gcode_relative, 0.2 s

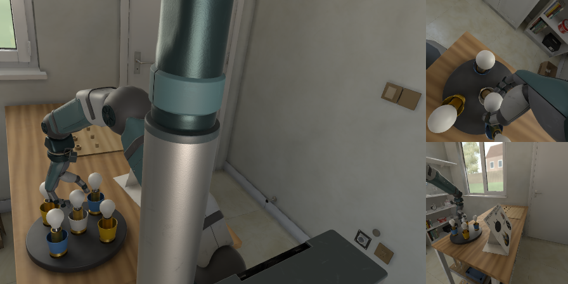R 605 115 161, -10 -59 -80, 14 79 -60, 52, tips 15 13 125, 21 80 126, 4 80 126. Base. Camera -235 280 796, 71 -55 -44, -55 -82 14

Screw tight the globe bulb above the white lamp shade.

G91 G1 X-1.6 Y-0.9 Z0.0 A0.1 B-0.1 C24.0 S52.4
